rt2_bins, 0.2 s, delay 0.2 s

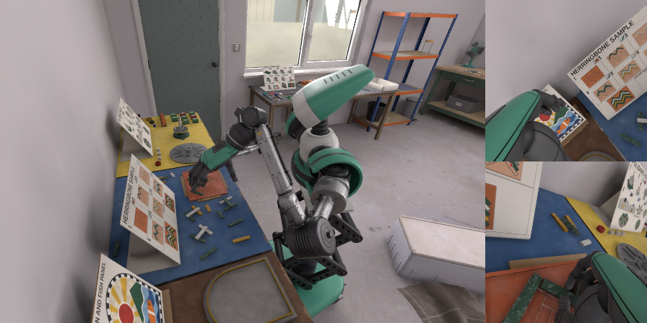R 590 -145 10, 15 8 -99, 90 -42 11, 4, tips 18 33 107, 18 59 108, 7 45 63, -10 42 56, -22 42 51. L 445 318 404, 0 0 -100, -98 -19 0, 96, tips 15 12 123, 21 -106 124, 4 -106 125, -13 -107 122, -28 -104 102. Base. Camera 383 881 837, -2 -84 -55, -100 1 3

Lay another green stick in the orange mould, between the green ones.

0 128 128 128 128 128 128 255 128 128 128 128 128 128 128 128 128 128 128 128 128 128 128 128 128 128 128 128 128 0 128 128 128 128 128 128 128 128 128 128 128 128 128 128 128 128 128 128
